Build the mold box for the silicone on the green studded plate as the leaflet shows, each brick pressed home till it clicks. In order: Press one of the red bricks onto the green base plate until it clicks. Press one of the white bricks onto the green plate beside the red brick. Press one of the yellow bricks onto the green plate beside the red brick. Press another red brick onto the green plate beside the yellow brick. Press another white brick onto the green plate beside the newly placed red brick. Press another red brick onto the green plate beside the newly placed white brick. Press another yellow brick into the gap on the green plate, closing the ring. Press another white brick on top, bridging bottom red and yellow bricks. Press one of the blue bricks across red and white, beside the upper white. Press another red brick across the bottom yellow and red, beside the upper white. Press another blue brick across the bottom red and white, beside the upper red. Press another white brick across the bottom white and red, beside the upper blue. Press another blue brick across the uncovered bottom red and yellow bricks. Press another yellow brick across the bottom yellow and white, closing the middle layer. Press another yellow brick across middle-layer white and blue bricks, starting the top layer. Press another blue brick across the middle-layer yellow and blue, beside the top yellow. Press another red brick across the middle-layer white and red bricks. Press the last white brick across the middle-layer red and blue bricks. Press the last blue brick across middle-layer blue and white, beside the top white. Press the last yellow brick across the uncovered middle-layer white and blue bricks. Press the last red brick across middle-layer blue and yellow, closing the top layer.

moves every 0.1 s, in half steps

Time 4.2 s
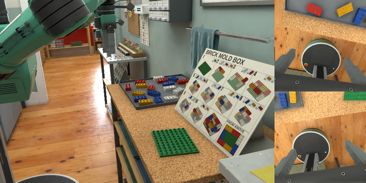C520 R473539479500600500528500404110e458500389 L461557560501600500528500404110e414516639

R498498500 L498498500
B502498496
B506493484
B511486469
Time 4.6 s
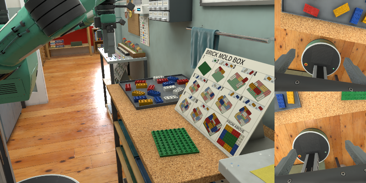C520 R474539475500600500525500403110e457500386 L464556556501600499525499403110e418516637

B516479454
R502502492 B521474443
B524470434
B525467428
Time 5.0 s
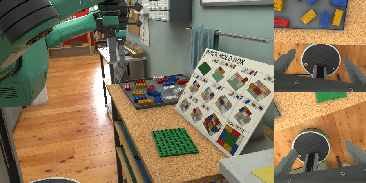C520 R480539444500600500508500400110e448500363 L484557526500600499508499400110e449516616

B525466426
B524467428
L496498501 B522470434
B519475444
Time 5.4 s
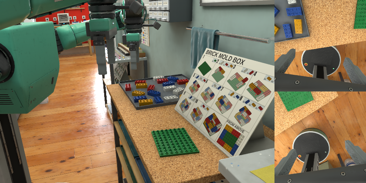C520 R478539408500600500487500401110e431500334 L498557487500600500488500401110e483515583

B516481457
B510488472
B505495488
hold
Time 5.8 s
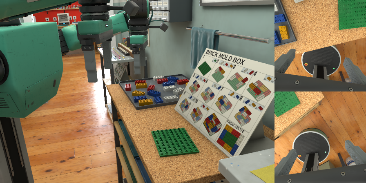C520 R476539397500600500481500402110e422500324 L502557474500600500482500402110e496516567

hold
hold
hold
R488500499 L499500514500500500460
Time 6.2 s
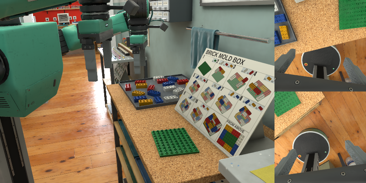C520 R476539397500600500481500402110e422500324 L502557475500600500482500402110e496516567

R475498500 L499504537500500500460
R458496502 L501508560500500500460
R448496501 L504510575500500500464
R443498498 L510514591
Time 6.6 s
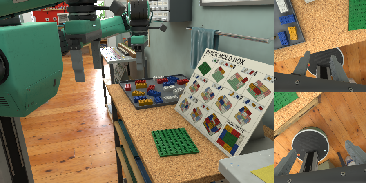C520 R469539397500600500481500402110e418501322 L503558486501600500482500402045e492518577

R445498497 L516518603
R455498497e474502489 L520522610e442524591
R469498499e481498493 L520526608e438524583
R484500500 L523528607e437526577
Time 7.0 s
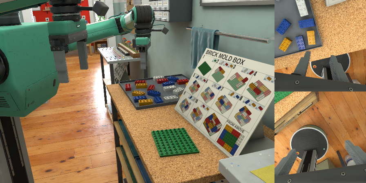C520 R460539396500600500481500402110e412502319 L507564511501600499482499402044e480524596

L525530605e437526569
R498498501 L525528605
L523530605
L519530606
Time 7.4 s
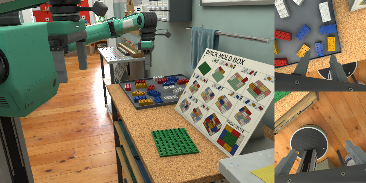C520 R460539396500600500481500402110e412502319 L513571533500600499482500402044e466529610

L517530605
L511530606
L508530607
L501532605
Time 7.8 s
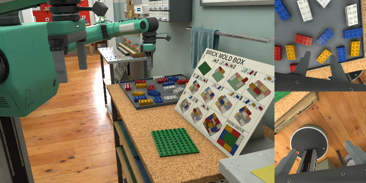C520 R460539396500600500481500402110e412502319 L515577556500600500482500402044e451534620

L494534606
L487538602
L479544600500498500500
L470546596
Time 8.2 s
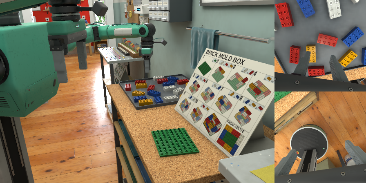C520 R460539396500600500481500402110e412502319 L512587577500600499482499402044e436536626

L466546588
L463542573
L466536562
L469530548
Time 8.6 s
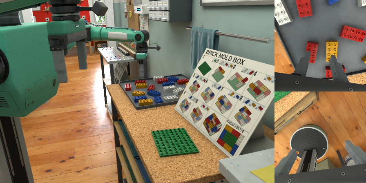C520 R460539397500600500481500402110e412502319 L505595593500600500482500402044e421536630

L475526535
Re502500500 L483518520e481506501
L489510512
L495502505
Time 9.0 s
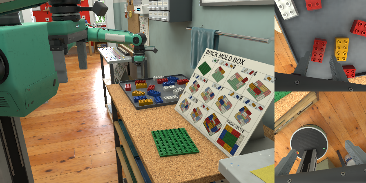C520 R460539397500600500481500402110e412502319 L502599597500600500482500402044e416536631

hold
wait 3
R497498497 L499496498
R495498497 L497496495
hold
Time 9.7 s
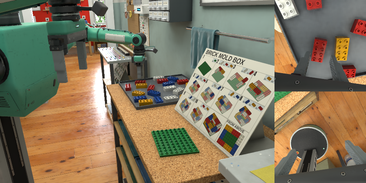C520 R459539396500600500481500402110e411502319 L502599597500600500483500402044e416536631

hold
hold
L499514506500502500500
L500530510
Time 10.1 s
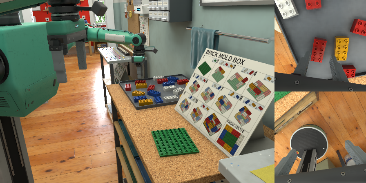C520 R459539396500600500481500402110e411502319 L502599597500600500482500402044e416536631

L498534508500502500500
L498528501
L498522500
L498516500
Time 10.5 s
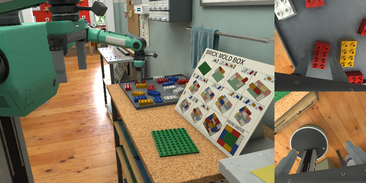C520 R459539396500600500481500402110e411502319 L502607598500600500481500402044e417536631

L498508500
hold
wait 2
L499498498500500500460
L499498498500500500460
